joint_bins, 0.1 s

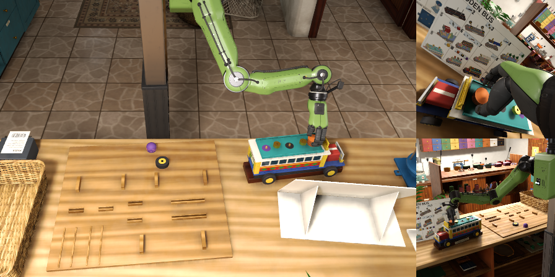R joints 20 38 82 -103 82, 467 -524 184, -2 2 -100, -11 -99 -2, 54, tips 15 12 124, 24 82 125, 6 81 125, -10 40 66. Torso joints 884. Base. Camera -42 -1477 1172, 9 69 -72, 100 -8 4

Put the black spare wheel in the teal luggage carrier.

117 134 147 126 126 172 128 128 128 128 128 128 128 128 128 128 128 128 128 128 128 128
